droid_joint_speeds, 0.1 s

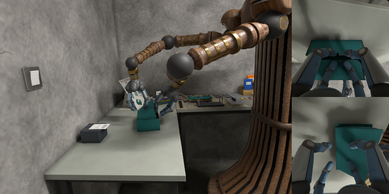R joints 15 93 -110 77 101 -74 -84, 739 -4 929, -7 -1 -100, -79 61 5, 83, tips 0 -51 179, 52 0 179, 0 51 179, -51 0 179. L joints 26 74 -110 123 32 -95 64, 604 7 894, 57 7 -82, -66 63 -41, 39, tips 0 30 179, 30 0 179, 0 -29 178, -30 0 179. Torso joints 354. Base. Camera 531 1135 1236, 13 -97 -21, -99 -12 -8

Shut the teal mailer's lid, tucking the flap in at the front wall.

[0.00, 0.11, -0.20, 0.13, 0.08, 0.22, 0.06, 0.55, 0.000, 0.000, 0.000, 0.000, 0.000, 0.000, 0.009, 0.013, 0.000, 0.000, 0.000, 0.000, -0.08, -0.07, -0.16, -0.02, -0.24, -0.10, 0.13, 0.79, 0.000, 0.000, 0.000, 0.000, 0.000, 0.000, 0.000, 0.000, 0.000, 0.000, 0.000, 0.000, -0.006, 0.000, 0.000, 0.00]
